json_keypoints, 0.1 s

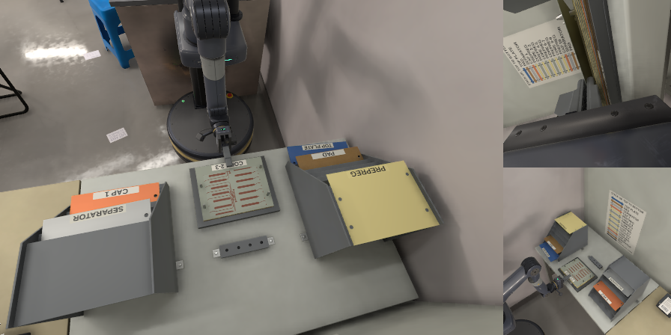R 657 1 43, 100 1 -8, -8 -1 -100, 4. Base. Camera 1041 -71 798, -42 17 -89, 22 97 8
{"arm": {"points": [537.3, -0.5, 52.3, 657.9, 0.9, 55.2, 656.1, 0.8, 31.2]}, "base": [0.0, 0.0, 0.000]}

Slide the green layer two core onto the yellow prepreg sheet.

{"arm": {"points": [529.2, -0.4, 52.2, 650.1, 1.1, 60.6, 647.5, 0.9, 25.7]}}
